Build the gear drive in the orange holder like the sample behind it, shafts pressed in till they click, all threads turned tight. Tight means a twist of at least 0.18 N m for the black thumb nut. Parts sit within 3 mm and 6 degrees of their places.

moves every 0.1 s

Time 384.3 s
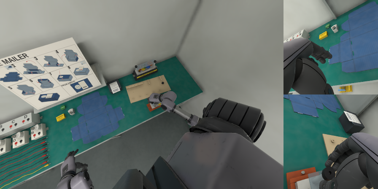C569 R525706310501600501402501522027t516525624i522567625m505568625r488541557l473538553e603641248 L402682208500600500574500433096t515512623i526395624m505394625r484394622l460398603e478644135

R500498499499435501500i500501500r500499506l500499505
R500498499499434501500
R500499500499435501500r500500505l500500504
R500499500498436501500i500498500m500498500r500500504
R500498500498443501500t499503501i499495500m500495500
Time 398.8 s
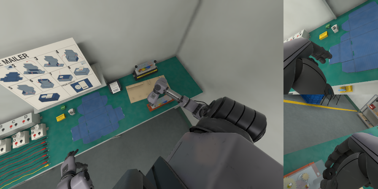C569 R526706310500600501451500413022t515528625i522565626m505565625r489540565l473538559e593645276 L402682208500600500574500433096t515512623i526395624m505394625r484394622l460398603e478644135

R500499500499466500500t500505500i500495500m500495500l500500501
R500499500499478500500t500504499i500498499m500499499
R500499500499489500500t500510497i500496498m500497498r500501498l500500498
Rt501516495i499493498m500494497r500500497l500500497
R500500500500499500500t501516495i499492498m500493497r500500497
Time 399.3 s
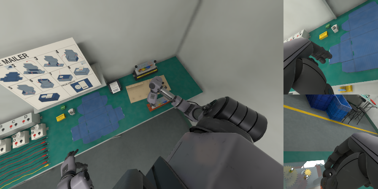C569 R526706310500600500475500403017t516531624i522562625m505564625r489540564l473538557e582648277 L402682208500600500574500433096t515512623i526395624m505394625r484394622l460398603e478644135

Rt500516495i499492498m500491497r500500497l500500498
Ri499491497r500500497l500500498
Ri499492497r500500497l500500498
R500499500500505500500r500500497l500500498
R500499500500513500500
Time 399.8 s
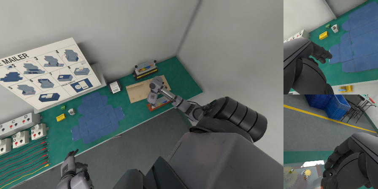C569 R526706310500600500471500404016t515531624i522561625m505564625r489540559l473538554e582648277 L402682208500600500574500433096t515512623i526395624m505394625r484394622l460398603e478644135

R500500500500525500500r500501497l500501498
R499500500500536500500
R499500500500548500500
R499500500500557500500t503516495r500501499l500501498
R499500500500560501500
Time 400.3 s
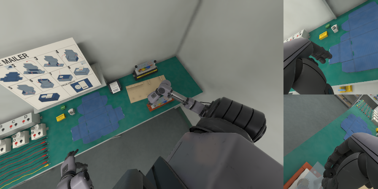C569 R525706310501600499413500451016t514531624i522561625m505564625r488542556l472539552e601641274 L402682208500600500574500433096t515512623i526395624m505394625r484394622l460398603e478644135

R499500501501562501500
R500500501501561500500
R500500501501562500500
R500500502501561500500
R501500502501561499500
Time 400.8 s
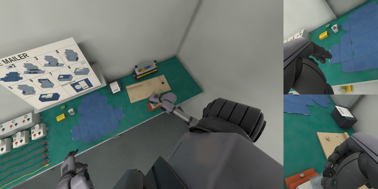C569 R525706310499600498416500554017t516531624i522562625m505564625r488542556l472540551e602642244 L402681208500600500574500433096t515512623i526395624m505394625r484394622l460398603e478644135

R501500502501554499500
R502500502501545499500t500511496i500494498m500493497r500501500l500501500
R502500502502532499500t500504499i500498499m500498499l500501500
R502500502501519499500t499500500i500501500m500501500r500499500l500499500
R503500501501504499500r500499500l500499500
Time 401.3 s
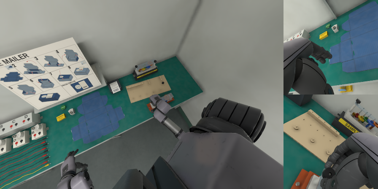C569 R525706310499600499462500592020t516529624i522563625m505564625r488542556l472540551e583644225 L402681208500600500574500433096t515512623i526395624m505394625r484394622l460398603e478644135

R502499502501491499500t500501500i500501500m500502500
R502500501500476499500t500500499i500501500
R501500501500463500500t500498499i500503500m500504500
R502500501500450500500i500503500m500503500
R501499500500442500500t499498500i500503500
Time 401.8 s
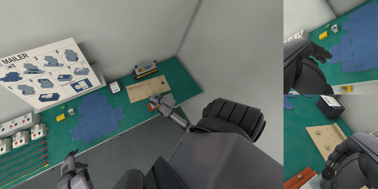C569 R525706310500600500418500557025t516527624i522567625m505568625r488542556l472539551e596643235 L402682208500600500574500433096t515512623i526395624m505394625r484394622l460398603e478644135

R500499500500438500500i500501500
R500499500500437501500
R501499500499438501500
R501499499499438501500
R501499500499438501500t499500500
